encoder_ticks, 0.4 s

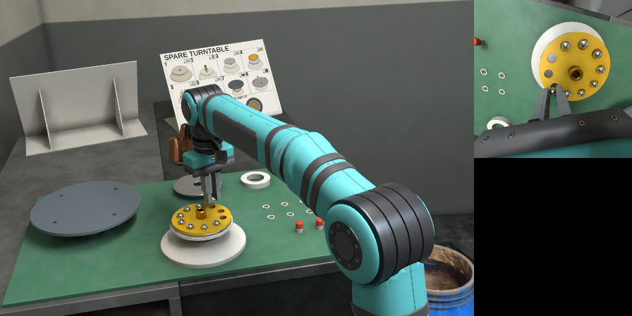R joints -7 10 80 0 89 -7, 758 90 109, 0 -1 -100, -25 97 -1, 14. Camera -316 416 701, 86 -31 -41, -37 -93 -5
1964,2165,2962,2044,3062,1967,14

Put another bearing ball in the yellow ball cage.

1961,2165,2980,2050,3045,1963,0
